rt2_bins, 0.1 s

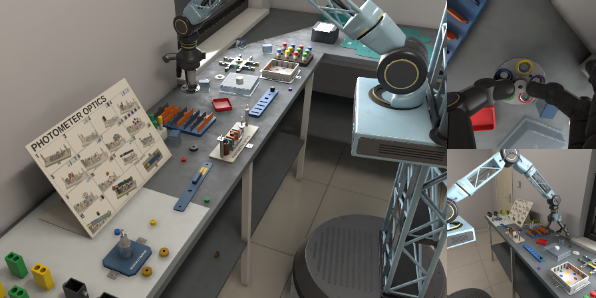R 808 -230 64, 7 -12 -99, 46 -88 14, 14, tips 0 -21 158, 30 97 175, 0 16 161, -30 102 173. Base. Camera 255 1297 888, 22 -79 -58, -97 -25 -1

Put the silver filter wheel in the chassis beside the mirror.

0 125 130 139 129 128 127 255 128 128 128 128 128 128 128 128 128 128 127 128 128 128 128
